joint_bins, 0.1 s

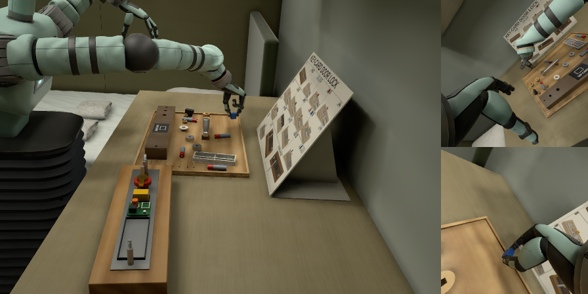R joints 107 24 -93 58 -122 61 -140, 686 26 874, -1 0 -100, 98 20 -1, 5, tips 13 26 104, 13 52 105, 5 37 55. L joints 138 78 -82 140 126 -101 123, 384 132 1084, 0 0 -100, -100 0 0, 81, tips 13 10 103, 18 -89 104, 3 -90 105. Torso joints 168. Base. Camera 474 -1218 1327, 13 90 -41, 99 -12 5

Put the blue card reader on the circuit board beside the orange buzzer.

132 131 127 132 128 133 131 0 128 128 128 128 128 128 128 128 128 128 128 128 128 128 128 128 255 128 128 128 128 128 128 128 128 128 128 128 128 128
